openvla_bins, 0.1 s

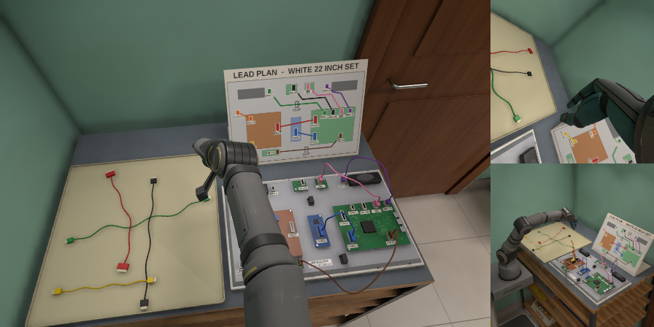R -88 -2 692, 2 39 92, -61 -72 32, 7, tips 12 26 105, 13 53 106, 6 37 62. Base. Camera 1601, 0 -59 -81

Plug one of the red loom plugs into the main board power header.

116 129 134 135 125 117 42 128 124 128 128 132 128 128 128 128 128 128 128
